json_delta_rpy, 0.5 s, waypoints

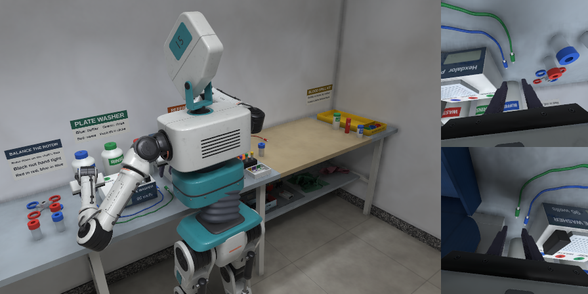R 411 31 101, 54 -3 -84, 6 100 0, 40. L 429 407 116, 71 -2 -70, 2 100 -1, 40. Base. Camera -916 566 857, 76 -50 -41, -57 -82 -4

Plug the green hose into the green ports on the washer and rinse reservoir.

{"right": {"position": {"x": -0.2, "y": 0.6, "z": -22.3}, "rotation": {"roll": 0.2, "pitch": 0.0, "yaw": 0.1}}, "left": {"position": {"x": -0.1, "y": 0.7, "z": -36.8}, "rotation": {"roll": 0.1, "pitch": 0.1, "yaw": 0.1}}, "base": {"forward": -0.2, "left": 0.0, "turn_left": 0.0}}
